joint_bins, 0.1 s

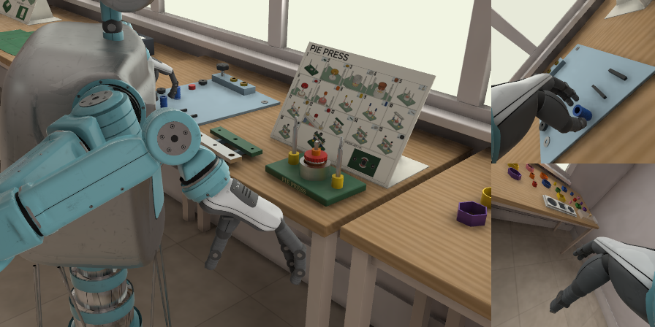R joints 114 128 -78 140 -95 81 -151, 271 -479 222, 0 0 -100, 96 -29 0, 96, tips 15 -12 123, 21 106 124, 4 106 125. L joints 121 140 -106 95 87 -55 -23, 174 694 57, 3 1 -100, -91 -41 -4, 38, tips 14 -20 124, 24 -73 126, 6 -73 126. Torso joints 284. Base. Camera 153 -1137 710, 14 89 -44, 99 -15 1

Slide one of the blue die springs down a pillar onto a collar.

128 128 128 128 128 128 128 255 128 128 128 128 128 128 128 128 128 128 128 127 128 128 128 128 102 128 128 128 128 128 128 128 128 128 128 128 128 128
